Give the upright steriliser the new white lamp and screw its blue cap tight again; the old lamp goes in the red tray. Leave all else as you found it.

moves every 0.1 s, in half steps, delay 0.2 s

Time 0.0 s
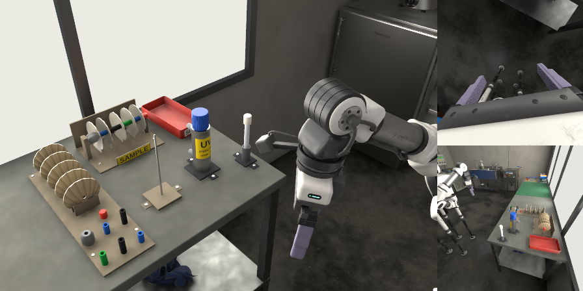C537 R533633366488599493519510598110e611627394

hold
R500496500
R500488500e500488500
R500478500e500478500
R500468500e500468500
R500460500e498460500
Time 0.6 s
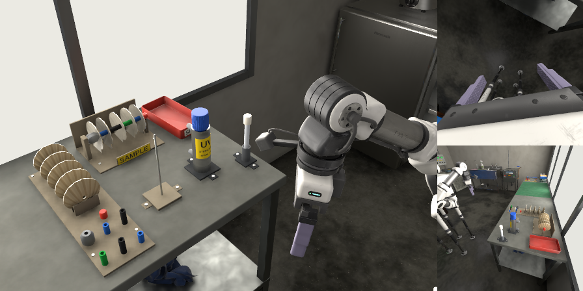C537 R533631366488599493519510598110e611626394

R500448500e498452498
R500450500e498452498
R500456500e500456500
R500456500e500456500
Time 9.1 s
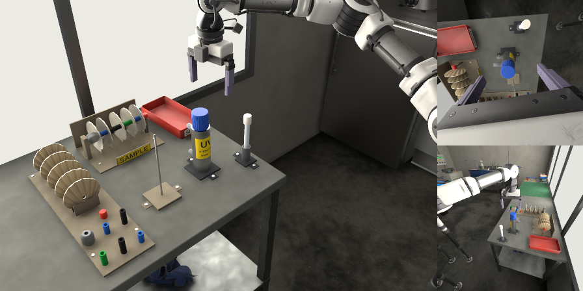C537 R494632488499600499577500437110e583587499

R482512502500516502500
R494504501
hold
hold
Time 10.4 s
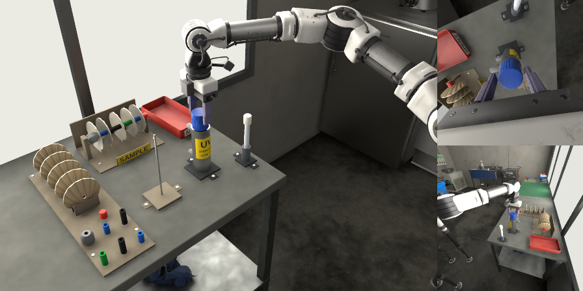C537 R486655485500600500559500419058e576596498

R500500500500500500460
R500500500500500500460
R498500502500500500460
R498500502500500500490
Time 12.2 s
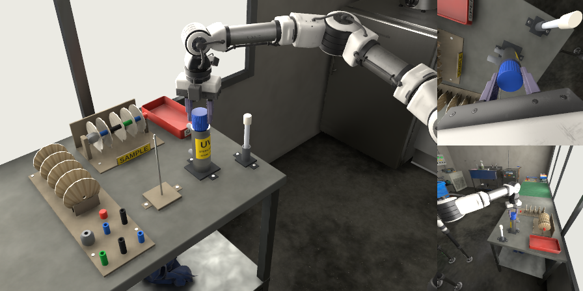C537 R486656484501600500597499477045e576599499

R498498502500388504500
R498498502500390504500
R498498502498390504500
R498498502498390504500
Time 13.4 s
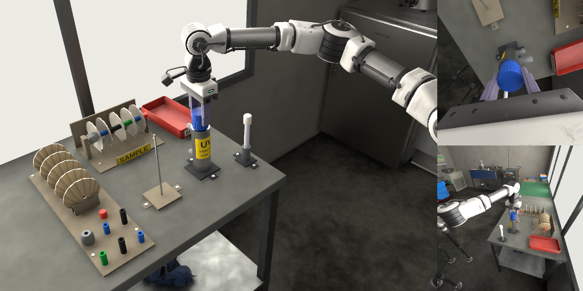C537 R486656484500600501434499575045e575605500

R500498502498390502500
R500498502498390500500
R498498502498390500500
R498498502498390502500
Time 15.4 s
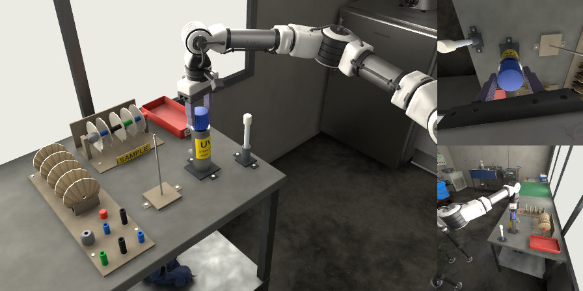C537 R486655484500600500429500430056e575608500

R500500500498606500500
R500500500498606500500
R500500500500606498500
R500500500500606498500
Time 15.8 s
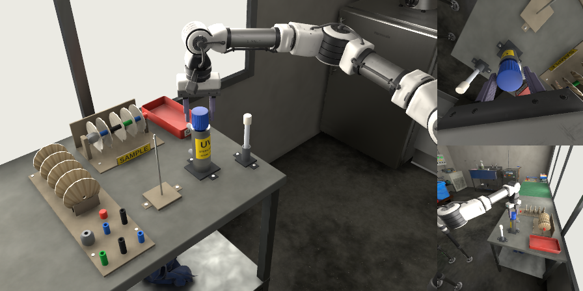C537 R486655484500600500400500500056e575607500

R500500500500606498500e500500500
R500500500500606500500
R500500500500606500500
R500500500500606498500
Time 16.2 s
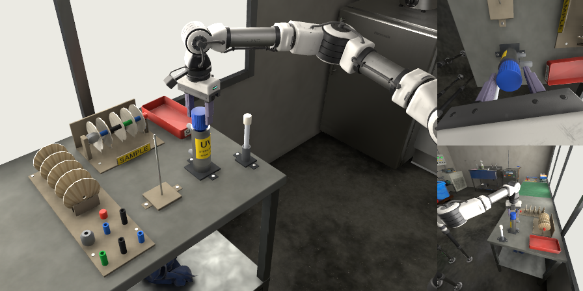C537 R486655485500600500422500563056e575606500

R500500500500606498500
R500500500500606500500
R500500500500606500500
R500500500500606500500
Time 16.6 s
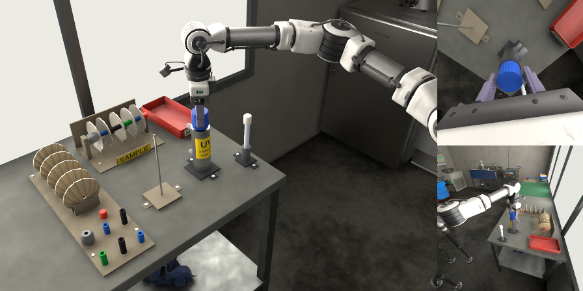C537 R486655484500600500499500600056e575604500

R500500500498606500500
R500500500498606498500
R500500500500606498500
R500500498500606498500
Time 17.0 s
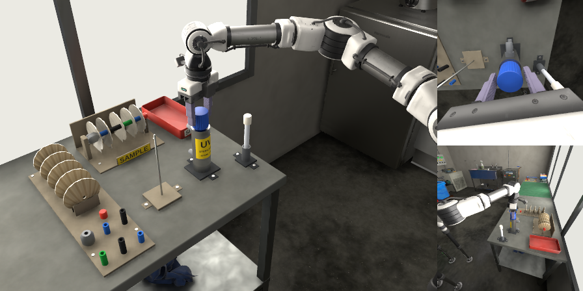C537 R486655485500600500570501572056e576602500

R500500500500600500500
R500500502500564500500
hold
hold
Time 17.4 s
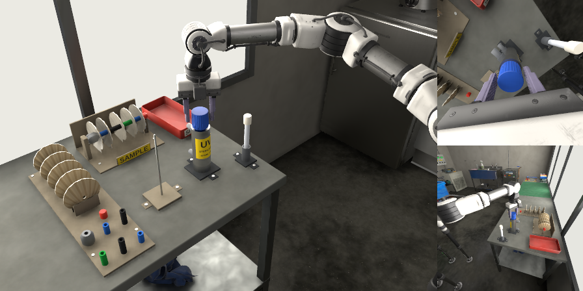C537 R486655485500600500600500507056e576600499

R500500498500500500500
hold
hold
R500500500500500500460
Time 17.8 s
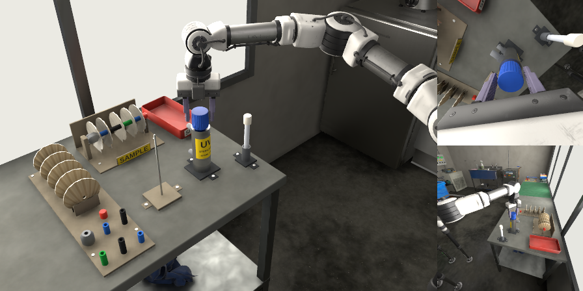C537 R486655485500600500600500503056e576600499

R500500500500500500460
R500500500500500500460
R500500500500500500460
R498500500500500500490
R498500500500500500490
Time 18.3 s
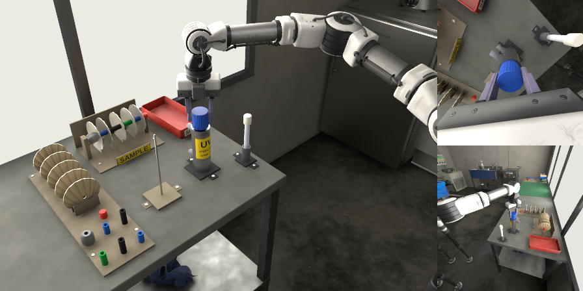C537 R486655484500600500600500503045e576600499

R498500500500492500490
R500500500500456500500
R500500500500418500500
R500498500500398502500
R500498500500394502500
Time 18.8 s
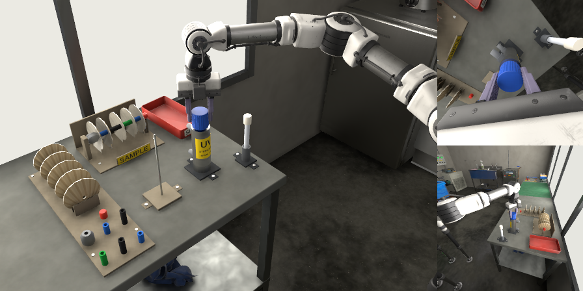C537 R486655484500600500599500516045e576600499

R500498502500394502500
R500498502500394502500
R500498502500394502500
R500498502500394502500
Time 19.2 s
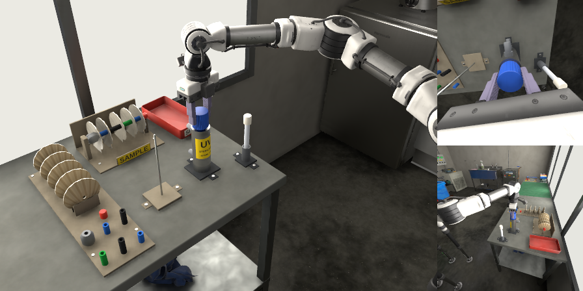C537 R486655484501600500561500579045e575602499

R500498502500394504500
R500498502498394504500
R500498502498394502500
R500498502498394502500
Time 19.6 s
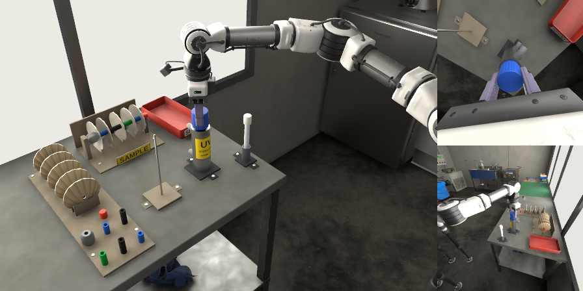C537 R486655484501600500497500600045e575604500

R500498504498394502500
R500498504498394502500
R500498504500394502500
R500498504500394502500
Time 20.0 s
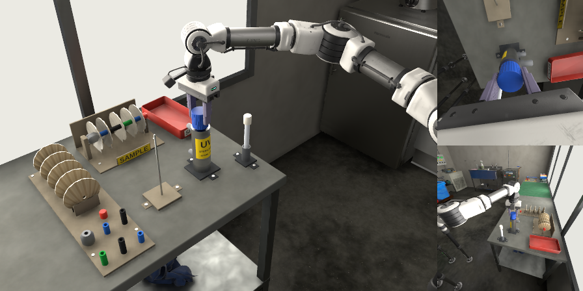C537 R486655484500600500421500562045e575605500

R500498504500394502500
R498498504500394502500
R498498504498394502500
R498498504498394502500
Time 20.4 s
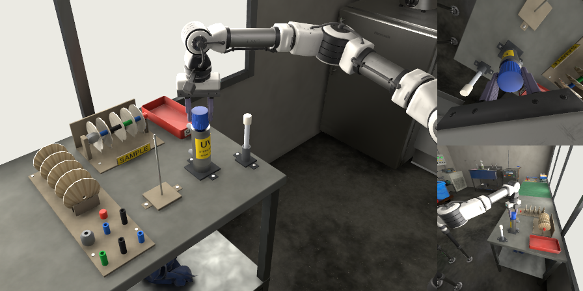C537 R486655484501600500401501488045e575607500

R498498504498394502500
R498498504498394504500
R498498504498394504500
R496498504498402504511
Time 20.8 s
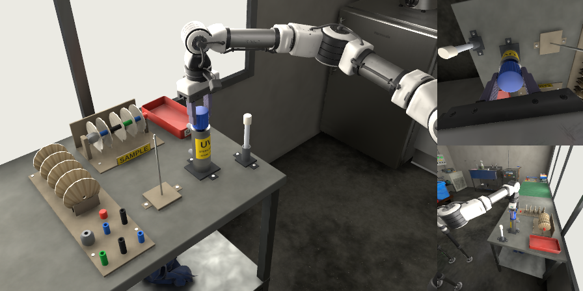C537 R486655484501600500430501428045e575608500

R496498504498438502500
R496500504498476502500
R498500500
R500500498498508502500
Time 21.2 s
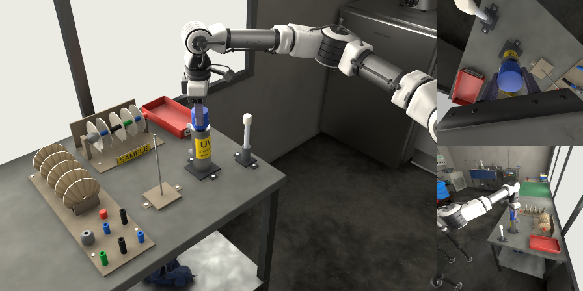C537 R486655485501600501498501400052e574608500

R500500498500544500500
R500500500500584500500
R500500500500602500500e504504502
R502500500498606500500
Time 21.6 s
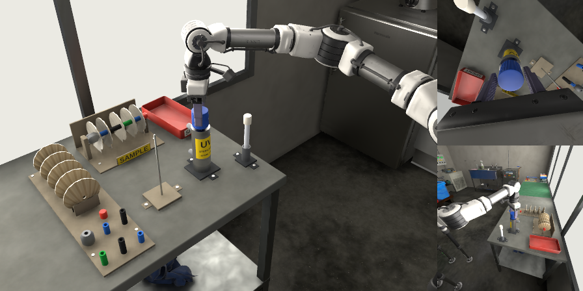C537 R486655485500600500494500400056e575608500

R500502500498606498500
R500500500500606498500
R500500500500606498500
R500500500500606500500
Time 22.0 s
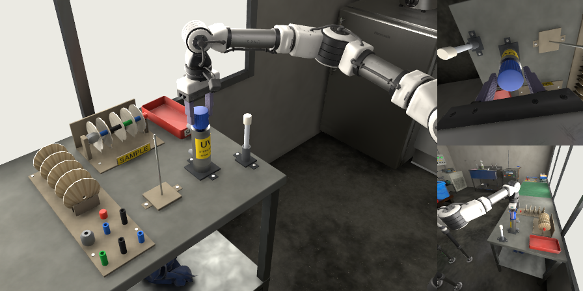C537 R486655485500600500428500430056e575608500

R500500500500606500500
R500500500500606500500
R500500500500606498500
R500500500500606498500
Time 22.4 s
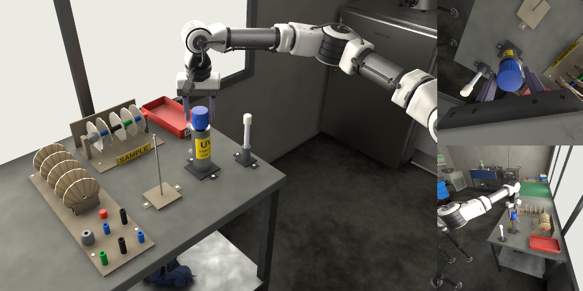C537 R486655484500600500401500510056e575607500

R500500500500606500500
R500500500500606500500
R500500500498606500500
R500500500498606500500
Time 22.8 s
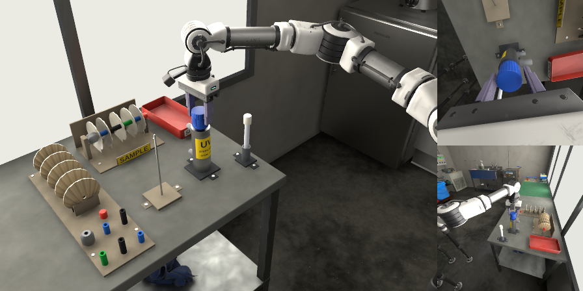C537 R486655484500600500436500577056e575605500

R500500500500606498500
R500498500500606498500
R500500498500606498500e500498498
R500500500500606498500
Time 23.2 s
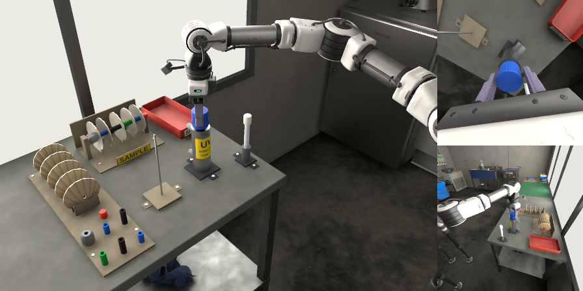C537 R486655485500600500509500600056e576603500

R500500500500606498500
R500498500500606500500
R500500500500606500500
R500500500500598500500
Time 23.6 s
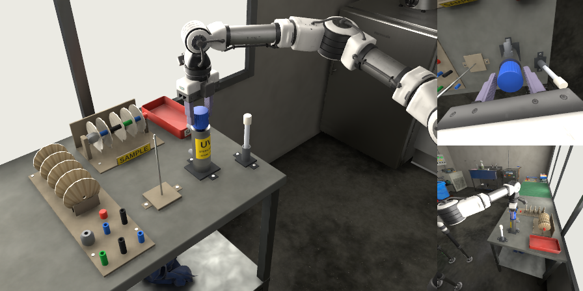C537 R486655484500600500576500564056e575602499

R500500500500562498500
R500500500500524498500
hold
hold
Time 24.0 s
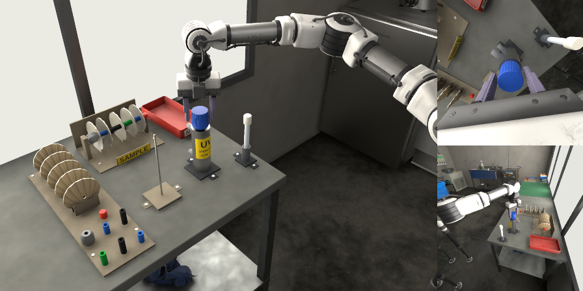C537 R486655485500600500600500505056e576600499

R500500500500500502460
R500500500500500502460
R500500500500500500460
R500500500
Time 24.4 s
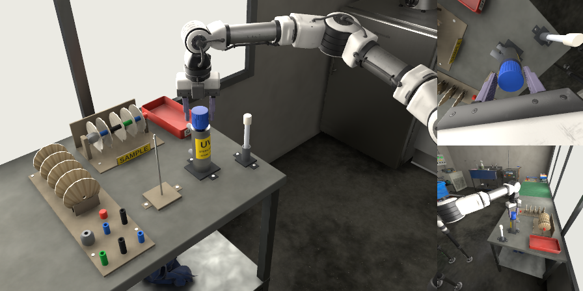C537 R486655484500600500600500503056e576600499

hold
R500500500500500500460
R498500502500492500490
R498500500500456500490
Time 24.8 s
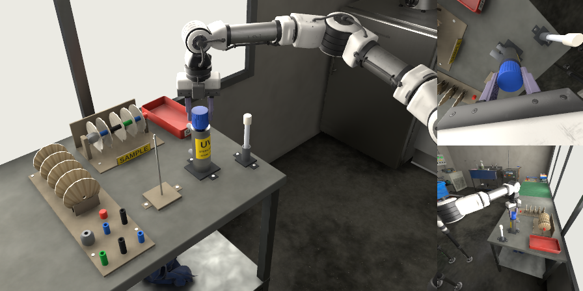C537 R486655484500600500600500503045e576600499

R498500502500418502490
R498500502500398502500
R500500502500394502500
R500500502500392502500
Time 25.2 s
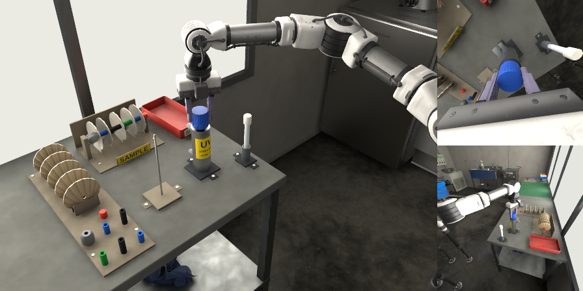C537 R486655484500600500595500532044e576601499

R500500502500392502500
R500500502500394502500
R500500502498394502500
R500500502498394502500
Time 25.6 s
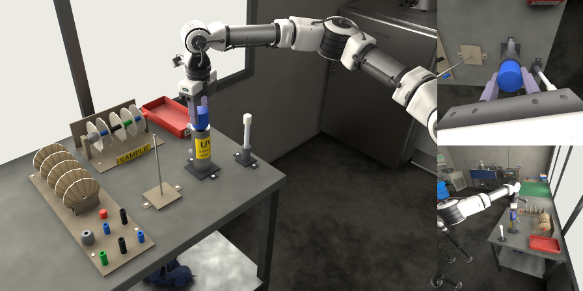C537 R486655484501600500553499585044e575603499

R500500502498394504500
R500500502498394502500
R500500502498394502500
R500500504498394502500
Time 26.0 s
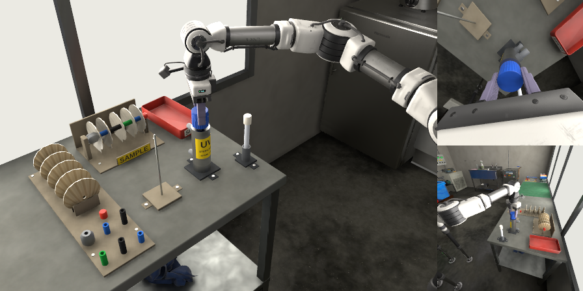C537 R486654484500600501468499595045e575604500

R500500504498394502500
R500500504500394502500
R500500504500394502500
R500500504500394502500
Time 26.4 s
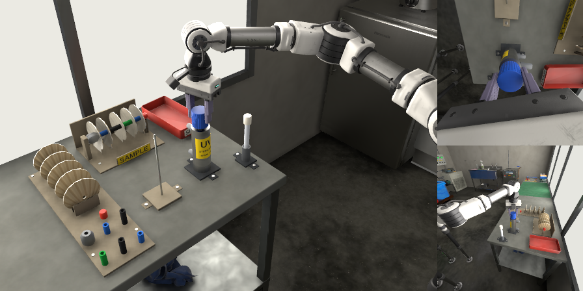C537 R486654484500600500411500545044e575606500

R498500504500394502500
R498500504500394502500
R498500504500394502500
R498500504500394502500
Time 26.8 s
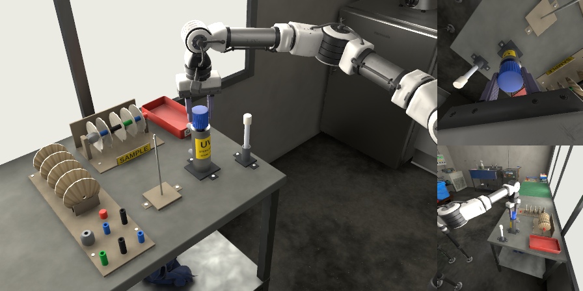C537 R486654484501600500405501469044e575607500

R498500504498394502500
R498500504498394504500
R498500504498402504511
R498500504498438502500
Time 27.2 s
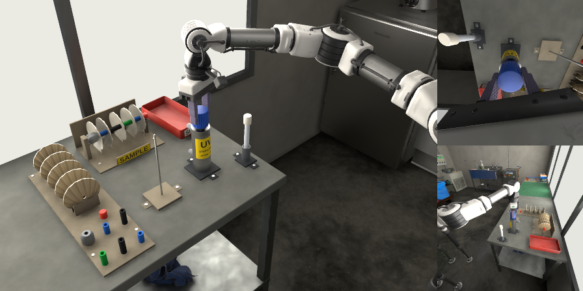C537 R486654484501600501446501416044e574608500

R498500504498476502500
hold
R498500500498508500500
R498500498498544500500
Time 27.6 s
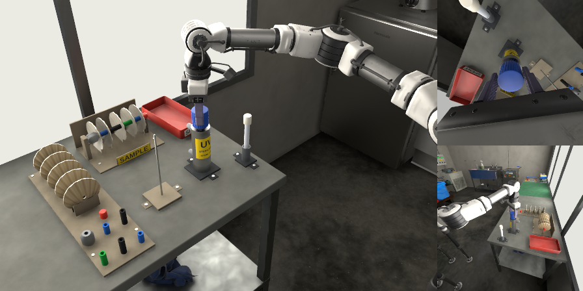C537 R486654485500600501500501400056e575608500

R500500498500584500500
R502500500500602500500
R500500500500606500500
R500500500500606498500e500504500
